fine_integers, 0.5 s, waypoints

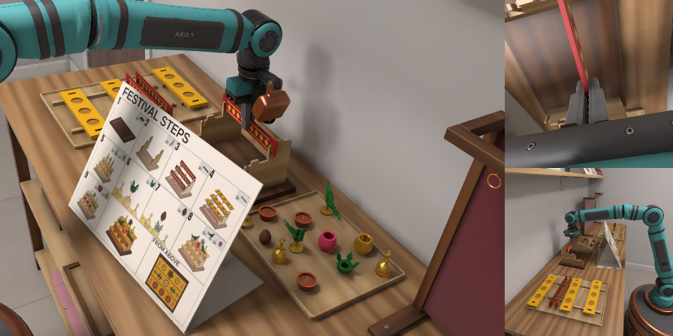R 798 291 893, 0 0 -100, 94 33 0, 3. Base. Camera 520 -745 1543, 23 78 -59, 97 -21 10
79812,29111,89335,18121,25634,6,323,0,0,0

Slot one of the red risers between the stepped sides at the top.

79830,29128,87949,18115,25636,19,0,6,-12,-1
